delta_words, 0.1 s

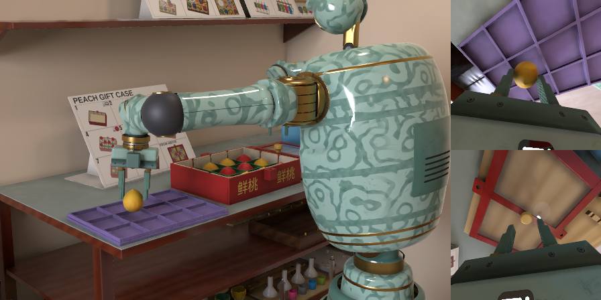R 190 426 2141, 0 100 0, 100 0 -2, 46. L -229 454 1473, -6 100 -4, 100 6 1, 48. Base. Camera 523, 0 22 97, 100 0 0

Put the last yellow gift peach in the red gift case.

R right 0 L right 3 up 48 away 5 close 2 B500500500
